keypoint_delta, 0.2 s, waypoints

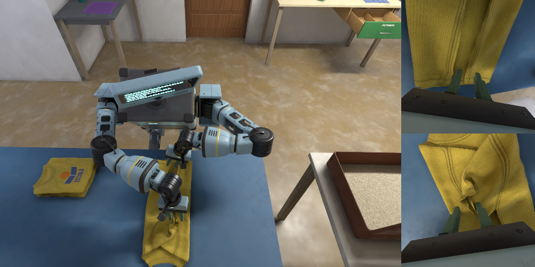R -97 963 371, 5 98 -18, -99 7 13, 36. L -137 966 633, -38 93 1, -92 -38 4, 28. Base. Camera 1000, 0 76 65, 100 0 0

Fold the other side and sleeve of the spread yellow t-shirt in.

R503500504510495493512501503 L506499500500500500500500500 B500500500
